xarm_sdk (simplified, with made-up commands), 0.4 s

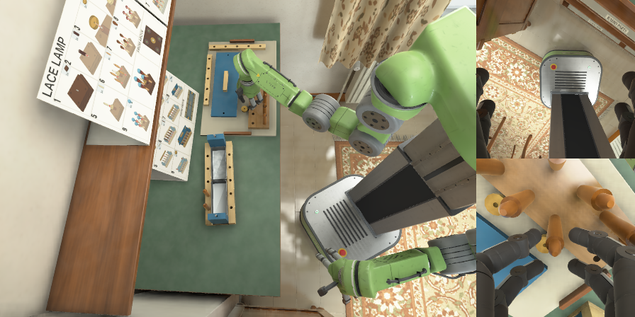R 292 -611 85, 0 1 -100, -26 97 0, 26, tips 18 -21 147, 18 21 147, -18 21 147, -18 -21 147. L 373 118 177, 0 0 -100, 0 -100 0, 126, tips 18 74 147, 18 -74 147, -18 -74 147, -18 74 147. Base. Camera 559 -8 1213, -9 -33 -94, -88 46 -8
right.set_servo_cartesian([291.7, -610.8, 85.0, 179.7, 0.2, -165.0])
right.set_gripper_position(177)
right.move_thumb(18.3, -21.1, 147.0)
right.move_index(18.4, 21.1, 146.9)
right.move_middle(-18.4, 20.7, 146.6)
right.move_ring(-18.4, -20.8, 146.6)
left.set_servo_cartesian([373.0, 118.4, 177.4, 180.0, 0.2, 0.0])
left.set_gripper_position(850)
left.move_thumb(18.4, 74.0, 146.6)
left.move_index(18.4, -74.1, 146.5)
left.move_middle(-18.4, -74.1, 146.5)
left.move_ring(-18.4, 74.1, 146.5)
base.move(0.0, 0.0, 0.0)

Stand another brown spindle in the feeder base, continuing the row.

right.set_servo_cartesian([291.5, -610.6, 79.5, 179.9, 0.3, -165.1])
right.set_gripper_position(148)
right.move_thumb(18.3, -17.1, 147.0)
right.move_index(18.4, 18.1, 146.9)
right.move_middle(-18.4, 17.7, 146.6)
right.move_ring(-18.4, -17.8, 146.6)
left.set_servo_cartesian([372.5, 118.4, 177.3, 180.0, 0.1, 0.0])
base.move(-0.1, 0.0, 0.0)
